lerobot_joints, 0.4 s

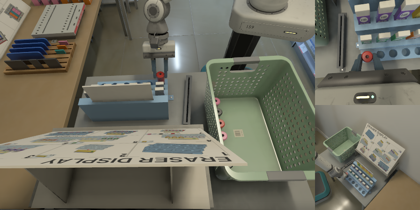R joints 45 40 108 -130 -29 74, 515 -335 884, 40 13 -91, 30 -95 0, 30. Torso joints 528. Camera 932 -164 1427, -45 -22 -86, -32 94 -7
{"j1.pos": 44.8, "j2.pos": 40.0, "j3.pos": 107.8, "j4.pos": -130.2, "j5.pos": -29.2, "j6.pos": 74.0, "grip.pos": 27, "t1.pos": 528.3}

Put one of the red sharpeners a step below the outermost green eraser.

{"j1.pos": 44.9, "j2.pos": 40.5, "j3.pos": 107.3, "j4.pos": -130.4, "j5.pos": -29.5, "j6.pos": 73.7, "grip.pos": 0, "t1.pos": 528.3}
